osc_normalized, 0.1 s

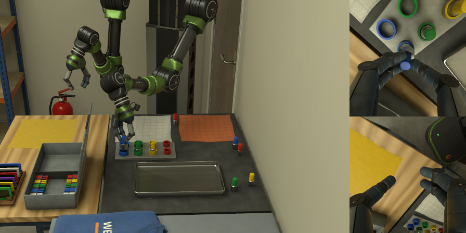R 440 -243 988, 0 0 -100, -86 51 0, 40, tips 0 -29 145, 12 28 146, -12 28 146. L 668 106 912, -2 -4 -100, 39 92 -5, 7, tips 0 12 144, 12 -11 146, -12 -13 147. Base. Camera 2124 862 1868, -83 -31 -46, -36 93 2

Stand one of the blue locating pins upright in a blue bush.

[0.000, 0.000, 0.000, 0.000, 0.000, 0.000, 0.37, 0.000, 0.000, 0.000, 0.000, 0.000, 0.000, 0.000, 0.000, 0.000, 0.003, -0.002, -0.004, 0.000, 0.000, 0.000, 1.00, 0.000, 0.000, 0.000, 0.000, 0.000, 0.000, 0.000, 0.000, 0.000, 0.000, 0.000, 0.000]
